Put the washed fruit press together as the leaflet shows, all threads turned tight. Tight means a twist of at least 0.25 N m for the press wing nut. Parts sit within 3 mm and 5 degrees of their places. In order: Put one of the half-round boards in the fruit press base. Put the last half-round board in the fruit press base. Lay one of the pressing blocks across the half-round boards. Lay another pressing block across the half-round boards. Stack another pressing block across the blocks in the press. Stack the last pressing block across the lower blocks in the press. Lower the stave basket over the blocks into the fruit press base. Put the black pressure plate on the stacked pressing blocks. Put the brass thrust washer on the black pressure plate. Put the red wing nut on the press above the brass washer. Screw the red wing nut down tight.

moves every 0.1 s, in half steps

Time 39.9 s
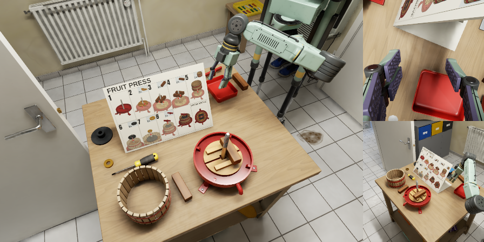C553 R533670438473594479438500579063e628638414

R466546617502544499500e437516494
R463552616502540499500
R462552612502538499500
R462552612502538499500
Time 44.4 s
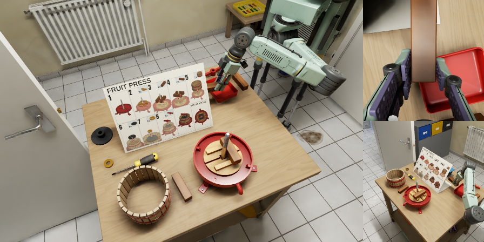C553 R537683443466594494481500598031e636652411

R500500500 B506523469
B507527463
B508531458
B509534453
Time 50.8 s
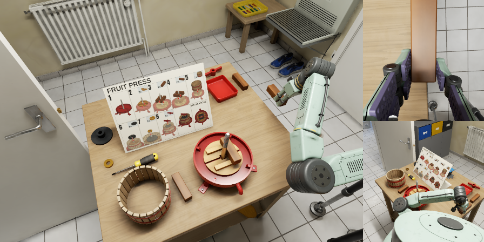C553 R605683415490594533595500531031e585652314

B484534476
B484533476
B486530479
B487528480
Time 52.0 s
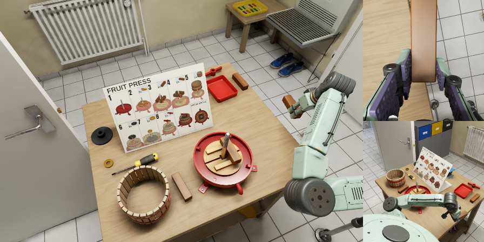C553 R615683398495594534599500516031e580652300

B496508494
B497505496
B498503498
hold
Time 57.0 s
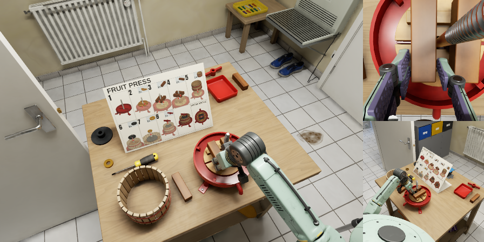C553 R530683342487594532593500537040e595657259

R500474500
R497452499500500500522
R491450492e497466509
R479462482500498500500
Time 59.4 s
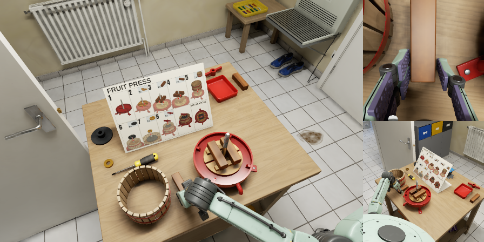C553 R497706320482593532588500548034e590666267

hold
R500498500
hold
hold
R500498500502500499490
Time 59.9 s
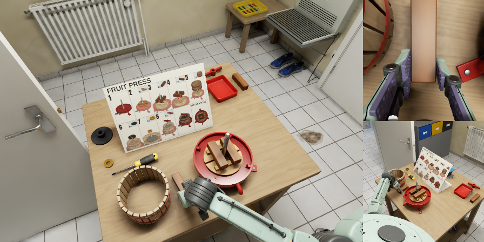C553 R497706321482593532587500548031e590666267

R500496500
R500484500500496500500
R502466499500490500500
R508438499500476500500
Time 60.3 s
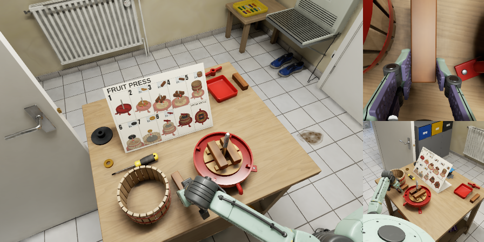C553 R497702320482593531586500551031e590664267

R520414504500460500500e515456476
R546408510500448500500e523446463
R573414516500440500500e535450452
R589424521502434499500e533448459
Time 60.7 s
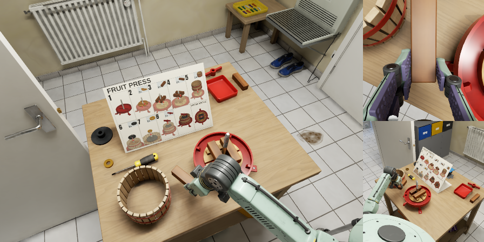C553 R506683322470593522561501579031e595654259

R597434526501434497500
R600440534501434497500
R601448542501432497500e510440505
R600460553501432497500e498436526
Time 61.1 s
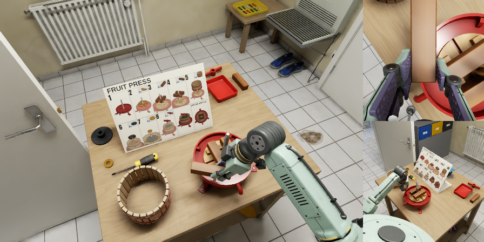C553 R528670329463593506515500599031e600642256

R593472564501436497500e487442542
R579482564501444497500e480452553
R563488561501454497500e477460558
R541494552499466498500e482468553
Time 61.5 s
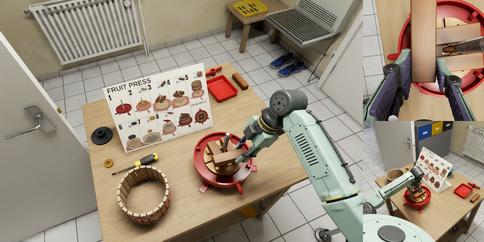C553 R545666343465593491472499596031e596631266

R520498535500478500500e487480538
R508498518e492494520
R502498506502498499500
hold
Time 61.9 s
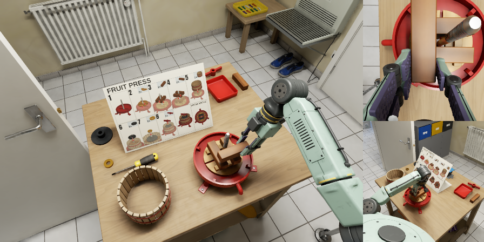C553 R548665348466593487463499593031e594629271

hold
R494516506
R488532515
R486538515
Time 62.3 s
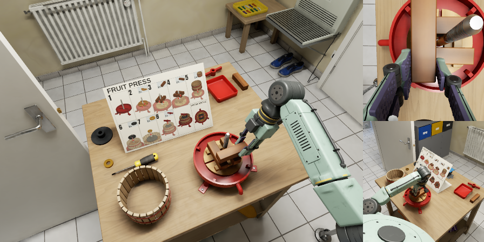C553 R546669349467593487463499593031e593630272

R489534510
R495528504
R499522503
R501510502
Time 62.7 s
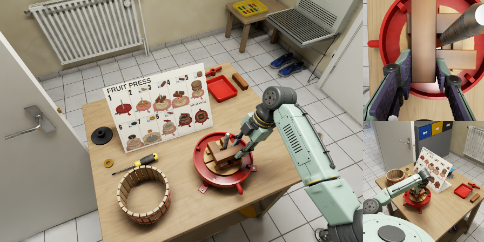C553 R545675350466593487463499593031e591634273

hold
R500502500
hold
R500502500500500500510
R500500500500500500508
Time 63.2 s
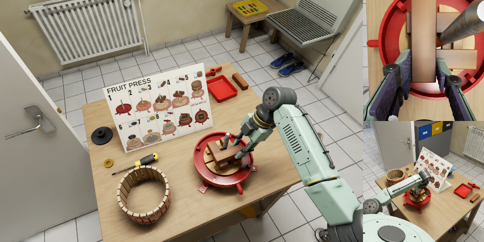C553 R545676350466593487463499593034e591634273

hold
hold
R499494498e504490501
R500476500
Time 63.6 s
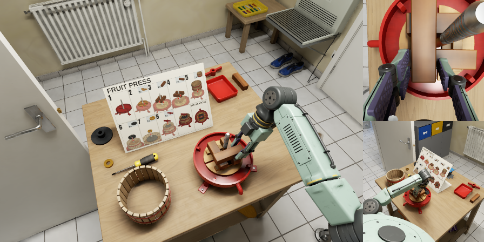C553 R545675350466593487463499593040e592633273

R500458500500500500523
R502452506500504500500
R503460516500506500500
R510482543500516500500
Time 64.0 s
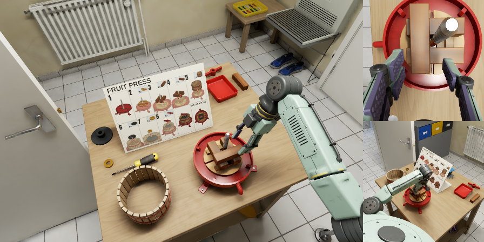C553 R546665353466593489467499594058e592629275

R517504570500526500500e484496541
R524516595498534501500e478500554
R529518611498540501500e474506566
R531520616500544500500e475512570
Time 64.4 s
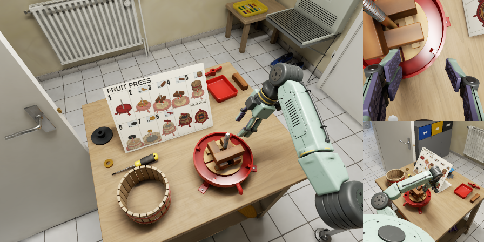C553 R551669374464593497493500600063e587630287

R531522616502544499500e477516571
R531520618502546499500e481516574
R531522618501546502500e485516575
R533524616501546502500e488520576
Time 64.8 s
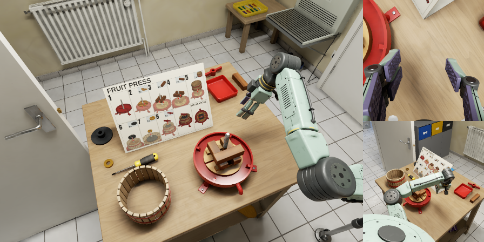C553 R558674400465593509527500596063e583633303

R533522618502548499500e491522575
R534522613502548499500e496522575
R536526612502548499500e498526577
R536528614503550501500e501528580
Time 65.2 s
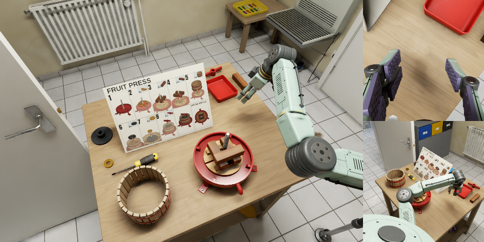C553 R565679425471593521559500581063e582637321

R538528612503552501500e507526576
R540530613503554501500
R539530609503552501500
R536532595501544502500
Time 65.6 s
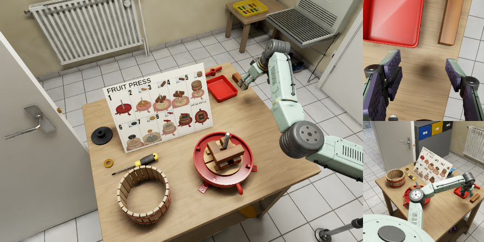C553 R574685449481593531585500552063e584644339

R532530576500532500500e520520559
R524524553502520499500
R515518531502510499500
R504508513503504501500
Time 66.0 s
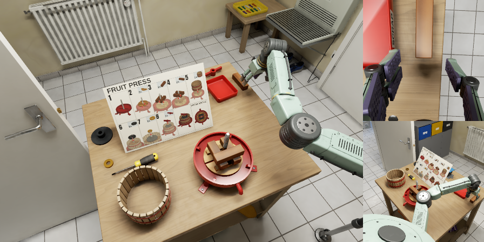C553 R578690459486593533592500540063e588648349

R501502504
hold
hold
hold
hold
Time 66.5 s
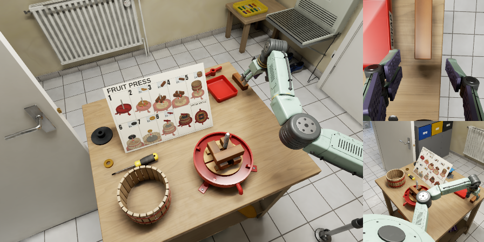C553 R578690459485593534592500540063e588648349

R494522508499500498491
R491546518499502498482
R489562523
R489562523e506530519
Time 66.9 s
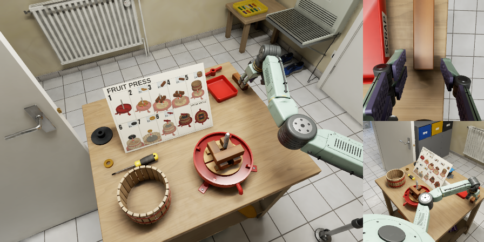C553 R576700463486593534592499539045e589653352

R493548517e506518517
R497530511501500502480
R497514505
hold
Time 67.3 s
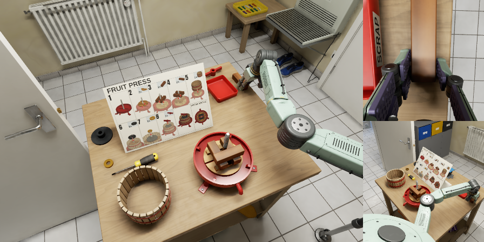C553 R575706465486593534592500539032e590656354

R500498500
hold
hold
hold
R500498500500500500490
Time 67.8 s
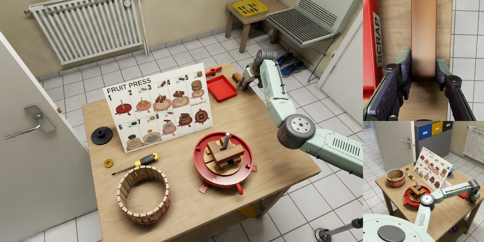C553 R576706465486593534592500539032e590656354

hold
R500498500
hold
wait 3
R500484500
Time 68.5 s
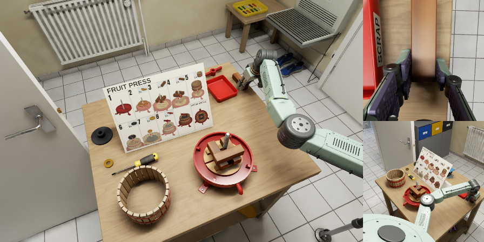C553 R576705465486593534592500539031e590656355

R499468496500498500500
R492454477500490500500
R485450455500478500500
R474444429500466500500e478460440
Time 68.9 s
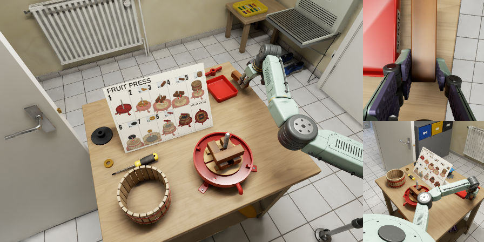C553 R573695458482593532587500550031e588651351

R468446410499456498500e477456432
R464446400499452498500e480460427
R463446396500450500500e483460425
R463448396500450500500e489460430
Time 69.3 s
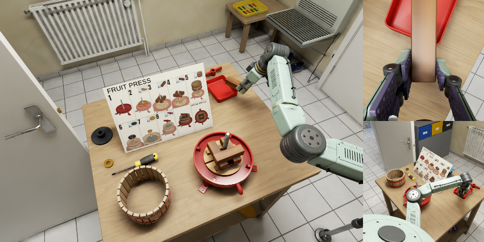C553 R566684437472593524564500577031e583643335

R461448395499450498500e494460430
R461452395497450499500
R460454393497450499500
R459456396499450498500e502472438
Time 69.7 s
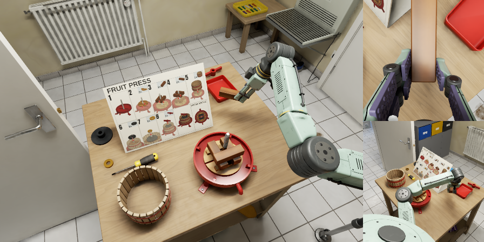C553 R557673414465593512532499595031e582635320

R455460393500450500500e506468437
R454472393498454501500e507476439
R448482389498454501500e507484434
R453490391499456498500e508490436
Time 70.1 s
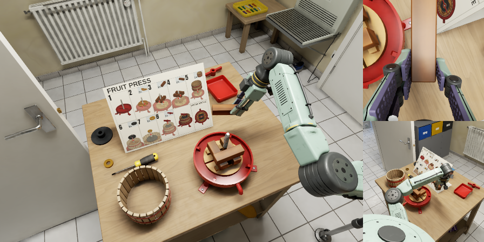C553 R547668390463593500497499600031e584630305

R459492391500454500500e509492440
R468492399498456501500e511492446
R479494418498464501500e511492458
R486496439500474500500e509494470
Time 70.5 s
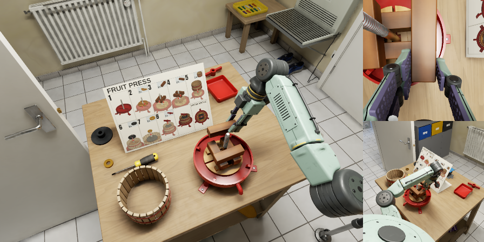C553 R541666370465593489468499595031e586629293

R492498463500482500500e506496481
R496498482
R498500494
hold
hold
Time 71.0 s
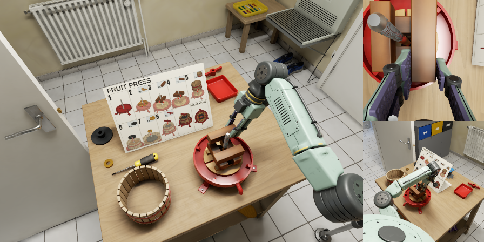C553 R540666367466593487463499593031e587628290

hold
hold
R501500502
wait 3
R499514490
R497528480
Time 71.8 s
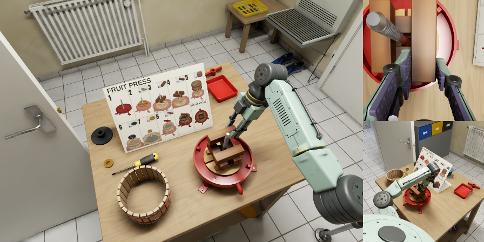C553 R540668366465593487463499593031e587629290

R497534480
R498532488
R498526494
R499520498
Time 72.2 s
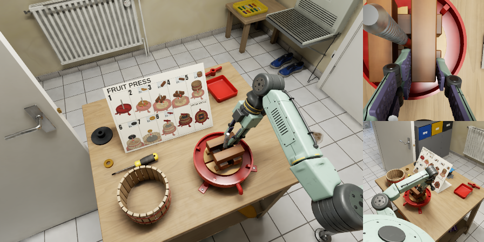C553 R540675363466593487463499593031e587633286

R502510499
hold
R500502500
hold
R500502500499500498510
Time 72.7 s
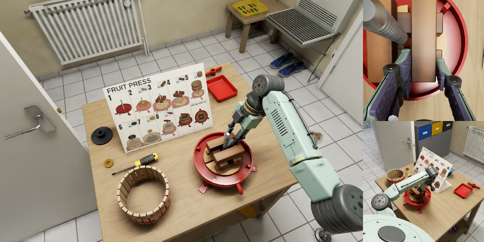C553 R540675363466593487463499593031e586634286

R500500500500500500508
hold
hold
R500494500
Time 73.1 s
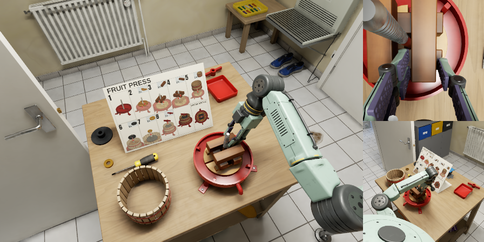C553 R540675363466593487463499593040e586634286

R498474501e506478504
R503450501500502500511
R515428499499514498500
R528416497499530498500
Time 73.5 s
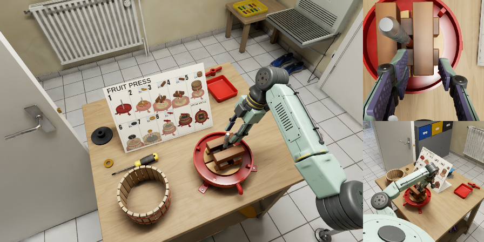C553 R541666363466593488467500594045e588629286

R547406495499550498500
R563402498499564498500e524474465
R564406502499566498500e522476471
R556424502499556496500e514486485
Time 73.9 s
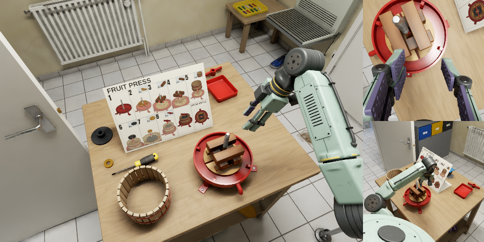C553 R553645363465593503509500600051e593623280

R542454499499538496500e508496487
R529478492499526498500
R515494493
R505500496499504498500
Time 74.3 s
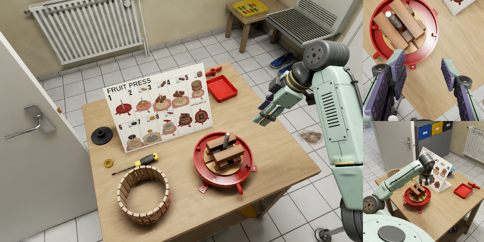C553 R560638362467594510530500595051e594623277

hold
hold
hold
B501502500
B502505500
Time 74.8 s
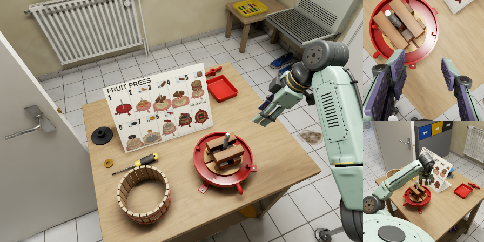C553 R560638362468594510530500595051e594623277

R498500501 B504509501
B506512501
B508516501
B510519502
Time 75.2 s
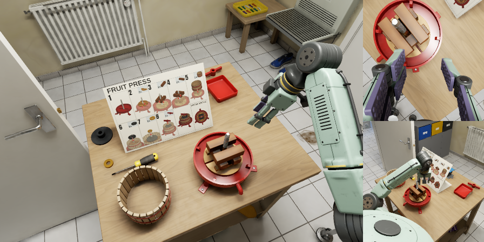C553 R554638360468594510530500595051e589623275

B512522502
B513525502
B514529502
B515531502
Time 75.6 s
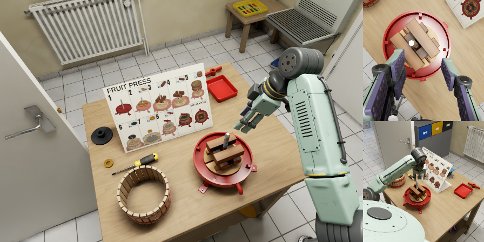C553 R542638355468594510529500596051e577623270

B516533503
B518536503
B519538503
B520539503
